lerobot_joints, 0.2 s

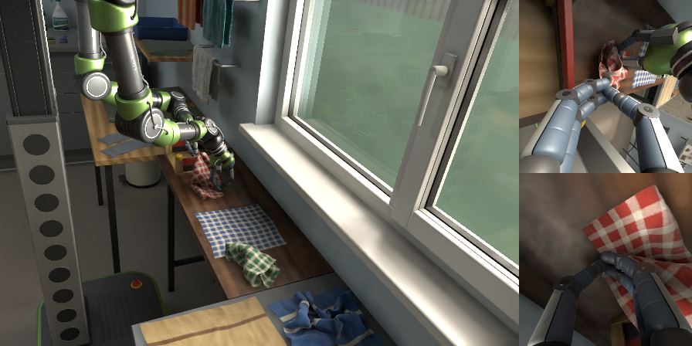R joints -37 6 68 -41 -60 -100, 460 -9 18, 0 0 -100, -90 43 0, 0, tips 0 -4 145, 12 3 146, -12 5 147. L joints 16 -10 86 76 -97 67, 394 111 115, 14 -61 -78, 0 -79 62, 0, tips 0 4 143, 12 -3 146, -12 0 146. Torso joints 779. Base. Camera -38 -1247 822, 41 77 -48, 90 -42 10
{"right_j1.pos": -37.4, "right_j2.pos": 6.3, "right_j3.pos": 67.6, "right_j4.pos": -41.3, "right_j5.pos": -60.2, "right_j6.pos": -100.4, "right_grip.pos": 0, "right_thumb_x.pos": 0.0, "right_thumb_y.pos": -4.5, "right_thumb_z.pos": 144.9, "right_index_x.pos": 11.5, "right_index_y.pos": 3.1, "right_index_z.pos": 145.7, "right_middle_x.pos": -11.5, "right_middle_y.pos": 5.0, "right_middle_z.pos": 146.5, "left_j1.pos": 16.1, "left_j2.pos": -10.2, "left_j3.pos": 86.1, "left_j4.pos": 76.2, "left_j5.pos": -96.7, "left_j6.pos": 67.5, "left_grip.pos": 0, "left_thumb_x.pos": 0.0, "left_thumb_y.pos": 4.4, "left_thumb_z.pos": 143.3, "left_index_x.pos": 11.5, "left_index_y.pos": -2.8, "left_index_z.pos": 145.8, "left_middle_x.pos": -11.5, "left_middle_y.pos": -0.4, "left_middle_z.pos": 146.5, "t1.pos": 778.9, "forward.pos": 0.0, "left.pos": 0.0, "turn_left.pos": 0.0}

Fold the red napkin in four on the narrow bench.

{"right_j1.pos": -37.3, "right_j2.pos": 5.4, "right_j3.pos": 69.7, "right_j4.pos": -40.8, "right_j5.pos": -61.4, "right_j6.pos": -101.1, "right_grip.pos": 0, "right_thumb_x.pos": 0.0, "right_thumb_y.pos": 26.3, "right_thumb_z.pos": 124.1, "right_index_x.pos": 11.5, "right_index_y.pos": -19.4, "right_index_z.pos": 132.7, "right_middle_x.pos": -11.5, "right_middle_y.pos": -20.7, "right_middle_z.pos": 132.1, "left_j1.pos": 14.6, "left_j2.pos": -9.8, "left_j3.pos": 87.9, "left_j4.pos": 73.6, "left_j5.pos": -97.5, "left_j6.pos": 69.2, "left_grip.pos": 0, "left_thumb_x.pos": 0.0, "left_thumb_y.pos": -22.2, "left_thumb_z.pos": 125.7, "left_index_x.pos": 11.5, "left_index_y.pos": 19.9, "left_index_z.pos": 132.3, "left_middle_x.pos": -11.5, "left_middle_y.pos": 23.1, "left_middle_z.pos": 131.6, "t1.pos": 778.7, "forward.pos": 0.0, "left.pos": 0.0, "turn_left.pos": 0.0}
